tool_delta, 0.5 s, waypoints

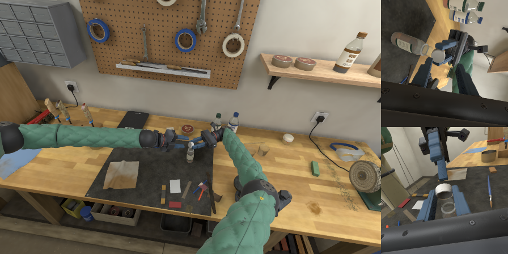R 60 717 679, -91 10 -39, -39 1 92, 30. L 13 681 659, 84 41 36, 38 -91 16, 46. Camera 850, 4 66 75, 100 -7 0

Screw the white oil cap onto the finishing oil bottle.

R524500498500500500495 L500509508499500500500
